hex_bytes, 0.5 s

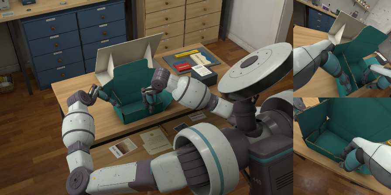R -9 1196 1407, 6 98 -20, -43 21 88, 0, tips 22 48 152, 31 66 154, 6 67 153. L -201 1123 1419, 79 57 23, 34 -9 -94, 119, tips 21 20 148, 30 -121 156, 6 -130 155. Base. Camera 2101, -2 62 78, 100 2 0

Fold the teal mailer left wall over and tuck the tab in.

800800800800800800FEF80080080080080080080080080083174C87CBB67F15EF0008008008007F97E17FC800800800800800800
